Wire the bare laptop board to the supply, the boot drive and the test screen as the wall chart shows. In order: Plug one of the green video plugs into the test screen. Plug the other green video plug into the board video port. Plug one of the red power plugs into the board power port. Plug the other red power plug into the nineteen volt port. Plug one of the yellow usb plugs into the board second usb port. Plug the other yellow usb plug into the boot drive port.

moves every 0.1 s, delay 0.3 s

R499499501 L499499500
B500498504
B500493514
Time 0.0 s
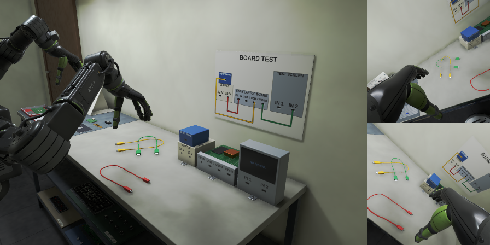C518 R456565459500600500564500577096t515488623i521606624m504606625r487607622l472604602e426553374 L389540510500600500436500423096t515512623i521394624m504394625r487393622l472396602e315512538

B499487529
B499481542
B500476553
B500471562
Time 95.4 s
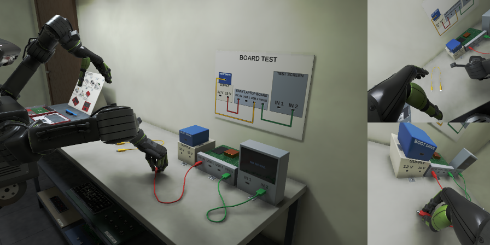C518 R476622481503600509599499488005t515529623i523548625m506550624r490540559l479538554e457551407 L415540501500600500425500434096t515512623i521394624m504394625r487393622l472396602e347512540

R504492493500518500500
R506498492500519499500
R507503493500519499500
R509506497501518499500
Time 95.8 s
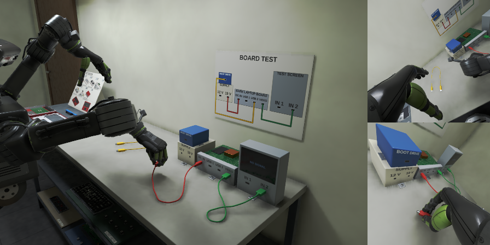C518 R477615480505599509594498466005t515529623i523548625m506550624r490540559l479538554e457548411 L415540501500600500425500434096t515512623i521394624m504394625r487393622l472396602e346512540

R509505501501517499500
R508502505500515500500
R506499506500512500500
R503499504500508499500
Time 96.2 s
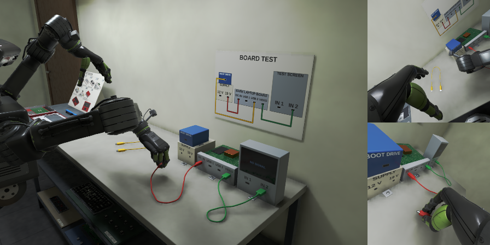C518 R481616477508599508581498441005t515529623i523548625m506550624r490540559l479538554e458549415 L415540500500600500425500434096t515512623i521394624m504394625r487393622l472396602e347512540

R501499502500504499500
hold
R499498500
R499498500500500500500
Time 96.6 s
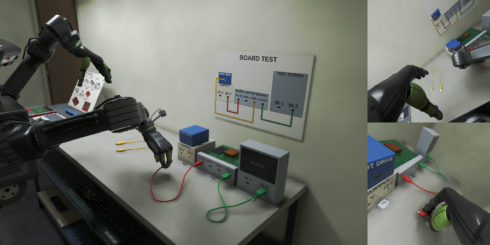C518 R484617479510599507568498427005t515529623i523548625m506550624r490540559l479538554e458549422 L415540501500600500425500434096t515512623i521394624m504394625r487393622l472396602e347512540

R500498501
R506498506500501500500
R514499511500503500500
R522499517501504500500
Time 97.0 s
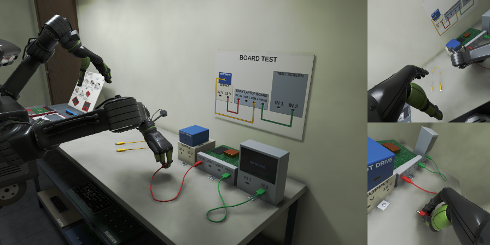C518 R484617479510599506567498426005t515529623i523548625m506550624r490540559l479538554e458550422 L415540500500600500425500434096t515512623i521394624m504394625r487393622l472396602e347512540

R527499520501505499500
R527498521501505499500e497503528
R524498519500504499500
R517498515
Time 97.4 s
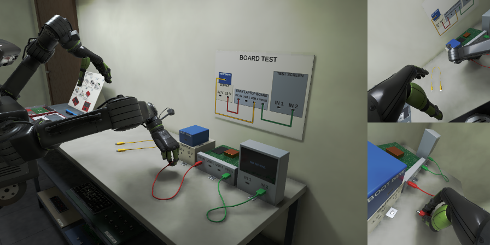C518 R492617484510599507564499423005t515529623i524548625m506550624r490540559l479538554e458551428 L415540501500600500425500434096t515512623i521394624m504394625r487393622l472396602e347512540

R510498510
R505498506
R502498503
R502499502
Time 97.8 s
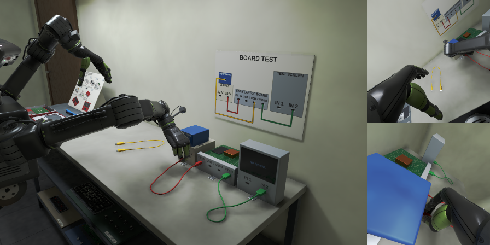C518 R502617492511599506560498420005t515529623i524548625m506550624r490540559l479538554e457552439 L415540501500600500425500434096t515512623i521394624m504394625r487393622l472396602e346512540

R501499503
R500499503
R501498503
R501498504
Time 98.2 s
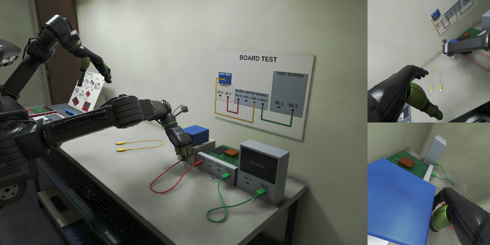C518 R504617493511599506560498420005t515529623i523548625m506550624r490540559l479538554e456553441 L415540500500600500425500434096t515512623i521394624m504394625r487393622l472396602e347512540

R500499505
R500499504
hold
hold
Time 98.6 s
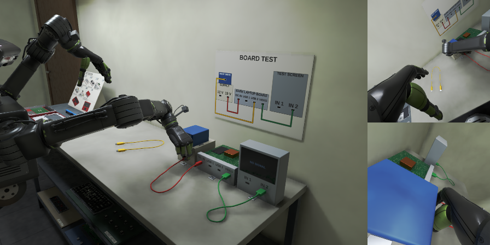C518 R504617494511599506560498420005t514529623i523548625m506551624r490540559l479538554e456554443 L415540500500600500425500434096t515512623i521394624m504394625r487393622l472396602e347512540

Rt505534487i499496499m500497499r500500507l499501505
Rt504529491i496488495m499490495r500501504l500501504
Rt506542481i493479489m498481488r500501501l500502501
Rt508543477i492472485m496473482r500500497l501501497
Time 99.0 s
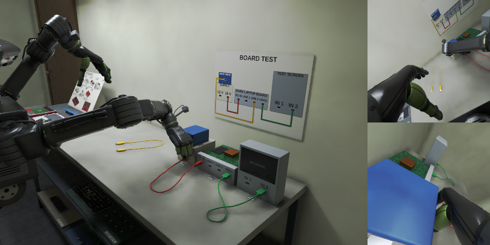C518 R504617494511599506560498420005t514529623i523549625m506551624r490540559l479538554e456554443 L415540500500600500425500434096t515512623i521394624m504394625r487393622l472396602e347512540

Rt509544476r500500497
Ri492474486r500500497l500500498
Ri493476488m497475483l501498499
hold
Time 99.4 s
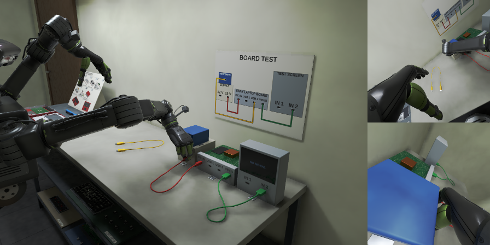C518 R504617494511599506560498420005t513532624i524551626m507554626r490540561l479540555e456554443 L415540501500600500425500434096t515512623i521394624m504394625r487393622l472396602e347512540

hold
Rt509545476l501500500
hold
hold
hold
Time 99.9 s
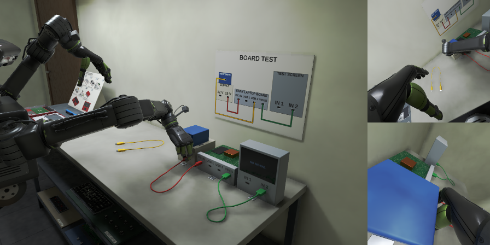C518 R504617494511599506560498420005t513532624i523550626m507553626r491540559l480538554e456554443 L415540500500600500425500434096t515512623i521394624m504394625r487393622l472396602e347512540

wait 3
R499498503
R500498505
R501498506
R501499508
R502499509
R503499511
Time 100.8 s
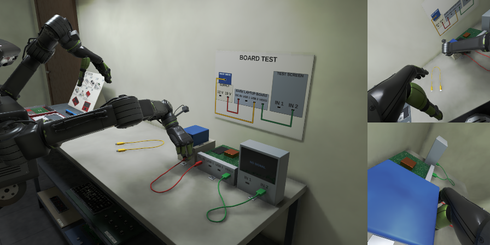C518 R505617494511599506560498420005t512532624i523550626m507553626r491540559l480538554e456554444 L415540500500600500425500434096t515512623i521394624m504394625r487393622l472396602e347512540

R503499512
R504500512502499499500
R503500512
hold
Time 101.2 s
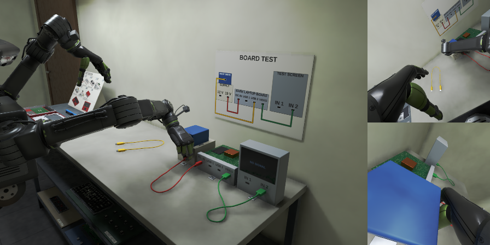C518 R505617495511599505559497420005t511532624i523550626m506554626r491540559l480538554e455555446 L414540500500600500425500434096t515512623i521394624m504394625r487393622l472396602e347512540

R501499507
R500499503
R498498500
R497498497
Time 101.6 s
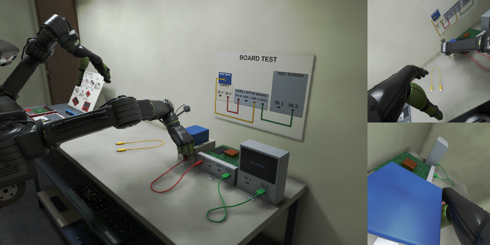C518 R506617495511599505559497419004t509533623i523550626m506554626r491540559l480538554e455555446 L414540500500600500425500434096t515512623i521394624m504394625r487393622l472396602e347512540

R498498498
hold
R498497499
hold
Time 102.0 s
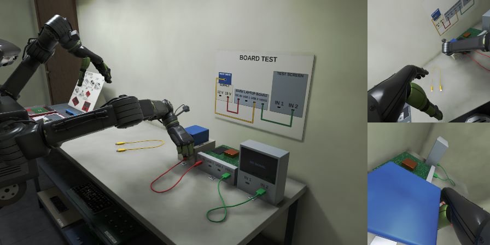C518 R505617495512599506560498420004t510532624i523550626m507553626r491540559l480538554e456554444 L415540501500600500425500433096t515512623i521394624m504394625r487393622l472396602e346513540

hold
R498498502
R498499504500501500500
R498499507
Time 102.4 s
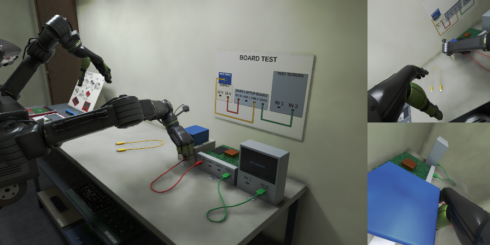C518 R505617495512599507560498420004t510532624i523550626m507553626r491540559l480538554e456554443 L415540501500600500425500433096t515512623i521394624m504394625r487393622l472396602e346512540

R499499509
R501500511
R501500513
R501500513
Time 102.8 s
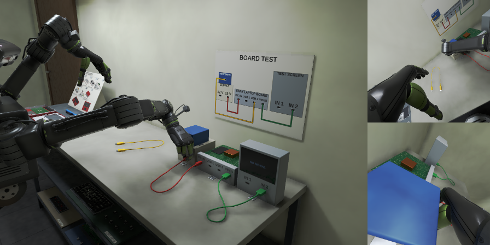C518 R505617495512599506559498419004t510532624i524550626m507554626r491540559l480538554e456554444 L415540500500600500425500434096t515512623i521394624m504394625r487393622l472396602e347512540

hold
R500500508
R498499503
R497499499
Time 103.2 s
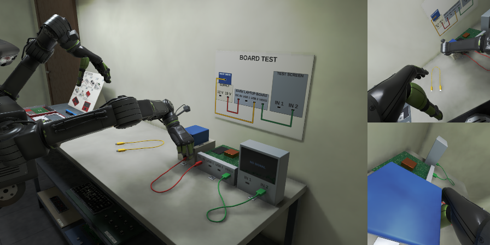C518 R505617495511599505558497419004t509533623i523551626m506554626r491540559l480538554e455555447 L414540500500600500425500434096t515512623i521394624m504394625r487393622l472396602e347512540

R496499497
R497498498
R497498499
hold
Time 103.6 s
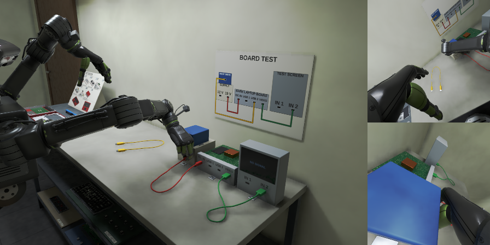C518 R505617495512599506559498419004t511533624i524551626m507554626r491540559l480538554e456554445 L415540501500600500425500433096t515512623i521394624m504394625r487393622l472396602e346513540

hold
R498498500t508535484i495483492m498480488l499500500
Rt503513497i498494498m499493497l499500500
Rt500499500i500501500m500501500l501500500
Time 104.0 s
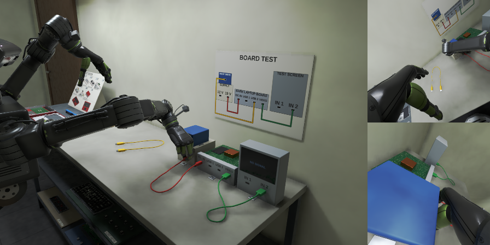C518 R505617495512599506559498420005t511533624i524551626m507554626r491540559l480538554e456554443 L415540501500600500425500433096t515512623i521394624m504394625r487393622l472396602e346512540

Rt500497500i499503501m500503500l501500500
Rt500496499i499505500m500505499
Rt502490499i501519499m500515499r500500502l500500503
Rt503491500i500519499m500512500r500500504
